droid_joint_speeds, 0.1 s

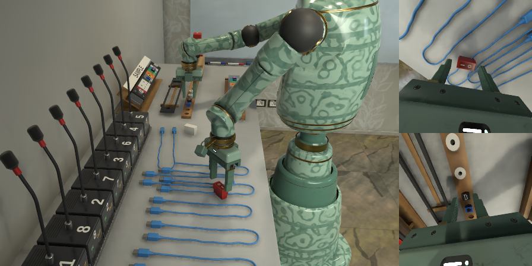R joints 68 5 -71 58 92 -106 -26, 548 -39 848, 0 0 -100, -95 -32 0, 34. L joints 33 110 -80 118 92 -42 -100, 199 534 854, 0 1 -100, 82 -58 -1, 63. Torso joints 345. Base. Camera -71 1377 1474, 33 -82 -47, -93 -38 1

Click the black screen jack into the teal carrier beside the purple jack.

[-0.05, 0.00, -0.01, -0.04, -0.07, 0.08, -0.06, 0.69, -0.02, -0.11, -0.02, -0.09, -0.07, 0.03, 0.03, 0.43, 0.000, 0.000, 0.000, 0.00]
